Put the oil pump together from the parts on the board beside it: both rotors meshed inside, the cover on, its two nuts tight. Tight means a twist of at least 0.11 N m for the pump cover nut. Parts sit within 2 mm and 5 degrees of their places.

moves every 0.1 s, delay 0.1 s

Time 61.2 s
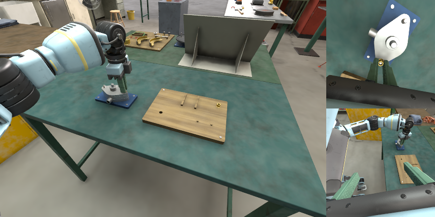C543 R553503277424557533527481594110e633539247 L464590381500600500522500598012e422539316

L500500501501557500500
L500500501501556500500
L500500501502556500500
L500500501502557500500
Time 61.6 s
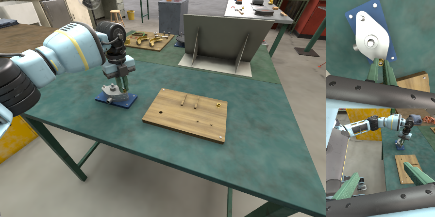C543 R553503277424557533527481594110e633539247 L464590381500600499587501549012e423539316

L500500501501557500500
L500500501501556500500
L500500501501556500500
L500500501501556500500
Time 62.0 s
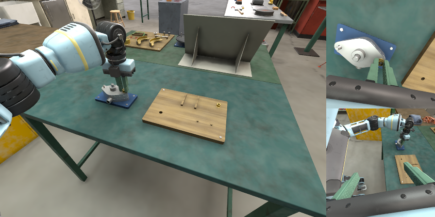C543 R553503277424557533527481594110e633539247 L464590381500600500595500468012e422539316

L500500501501556500500
L500500501501556500500
L500500501501556500500
L500500501501556500500
